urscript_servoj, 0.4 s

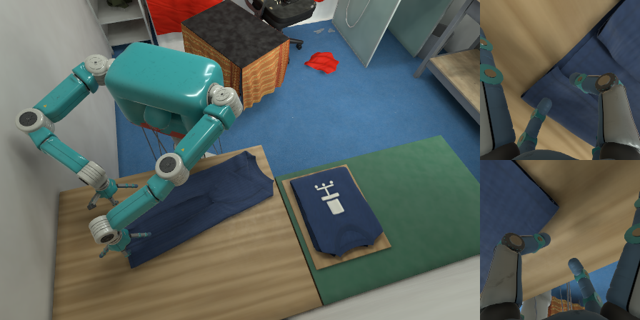R joints 81 37 -82 98 -96 80 31, 439 -98 67, 0 -2 -100, -68 -73 1, 35, tips 0 -24 123, 96 0 109, 0 24 123, -96 0 108. L joints 87 4 -79 23 -89 80 -100, 596 49 51, 1 0 -100, -70 -71 -1, 35, tips 0 24 123, 94 0 110, 0 -24 123, -92 0 113. Torso joints 413. Base. Camera 682 545 1132, -48 -16 -86, -33 94 0
servoj([1.4223, 0.6392, -1.4293, 1.7039, -1.6732, 1.3973, 0.5353]) # right
rq_move(184) # right
set_thumb([0.000, -0.024, 0.123]) # right
set_index([0.096, 0.000, 0.109]) # right
set_middle([0.000, 0.024, 0.123]) # right
set_ring([-0.096, 0.000, 0.108]) # right
servoj([1.5112, 0.0717, -1.3840, 0.3986, -1.5579, 1.3876, -1.7443]) # left
rq_move(184) # left
set_thumb([0.000, 0.024, 0.123]) # left
set_index([0.094, 0.000, 0.110]) # left
set_middle([0.000, -0.024, 0.123]) # left
set_ring([-0.092, 0.000, 0.113]) # left
set_torso([0.413])
set_base([0.000, 0.000, 0.0000])

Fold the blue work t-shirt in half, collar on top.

rq_move(183) # right
set_middle([0.000, 0.025, 0.123]) # right
servoj([1.5148, 0.0440, -1.3829, 0.3433, -1.5566, 1.3847, -1.7702]) # left
rq_move(183) # left
set_thumb([0.000, 0.025, 0.123]) # left
set_index([0.097, 0.000, 0.108]) # left
set_middle([0.000, -0.025, 0.123]) # left
set_ring([-0.093, 0.000, 0.111]) # left
set_base([0.000, 0.000, -0.0001])
